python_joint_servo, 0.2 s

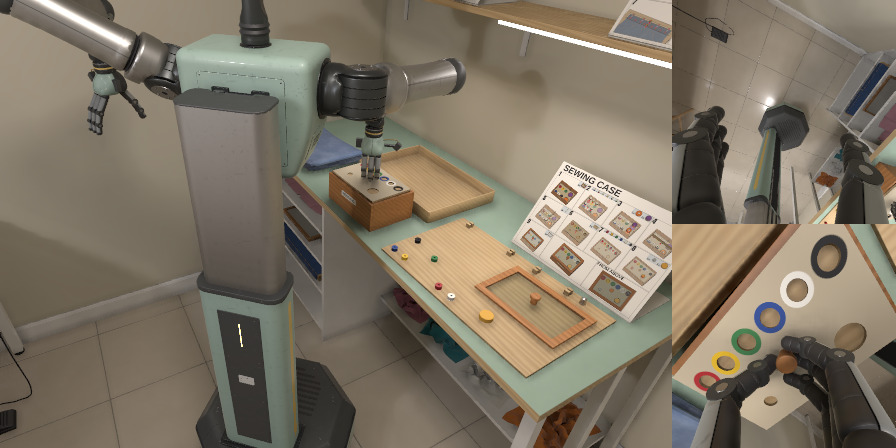R joints 85 35 -107 93 -72 -3 -39, 519 -193 135, -4 0 -100, -99 -12 4, 14, tips 0 -15 144, 23 6 143, 0 17 147, -23 5 143. L joints 43 138 -52 135 -66 24 -102, 199 527 369, 1 0 -100, 90 -43 1, 126, tips 0 76 145, 23 -74 147, 0 -74 147, -23 -74 147. Torso joints 859. Base. Camera -931 -437 917, 80 20 -56, 26 -97 2
right.servo_j([1.490, 0.603, -1.859, 1.621, -1.262, -0.052, -0.674])
right.gripper.move(0.014)
right.move_thumb(0.000, -0.015, 0.144)
right.move_index(0.023, 0.006, 0.143)
right.move_middle(0.000, 0.017, 0.147)
right.move_ring(-0.023, 0.005, 0.143)
left.servo_j([0.755, 2.411, -0.911, 2.365, -1.155, 0.418, -1.772])
left.gripper.move(0.126)
left.move_thumb(0.000, 0.076, 0.145)
left.move_index(0.023, -0.074, 0.147)
left.move_middle(0.000, -0.074, 0.147)
left.move_ring(-0.023, -0.074, 0.147)
torso.move(0.859)
base.move(0.000, 0.000, 0.000)

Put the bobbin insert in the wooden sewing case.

right.servo_j([1.481, 0.598, -1.862, 1.610, -1.254, -0.057, -0.678])
right.gripper.move(0.000)
right.move_thumb(0.000, -0.005, 0.140)
right.move_middle(0.000, 0.001, 0.141)
right.move_ring(-0.023, 0.004, 0.143)
